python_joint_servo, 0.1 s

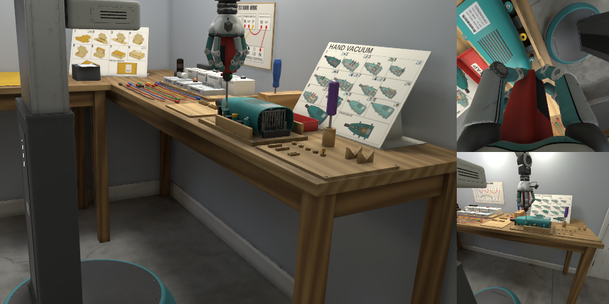R joints 30 21 131 1 26 -131, 396 -193 1044, 1 0 -100, -18 98 0, 38, tips 0 -29 145, 22 -10 145, 18 19 145, -14 21 145, -29 -8 145. Torso joints 856. Base. Camera -278 -1449 1179, 47 84 -27, 88 -47 4
arm.servo_j([0.527, 0.373, 2.295, 0.014, 0.461, -2.290])
arm.gripper.move(0.038)
arm.move_thumb(0.000, -0.029, 0.145)
arm.move_index(0.022, -0.010, 0.145)
arm.move_middle(0.018, 0.019, 0.145)
arm.move_ring(-0.014, 0.021, 0.145)
arm.move_little(-0.029, -0.008, 0.145)
torso.move(0.856)
base.move(0.000, 0.000, 0.000)

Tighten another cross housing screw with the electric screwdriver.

arm.servo_j([0.527, 0.380, 2.299, 0.013, 0.447, -2.277])
arm.gripper.move(0.023)
arm.move_thumb(-0.002, 0.014, 0.113)
arm.move_index(-0.024, -0.002, 0.105)
arm.move_middle(-0.007, -0.015, 0.113)
arm.move_ring(0.008, -0.023, 0.098)
arm.move_little(0.027, 0.006, 0.081)
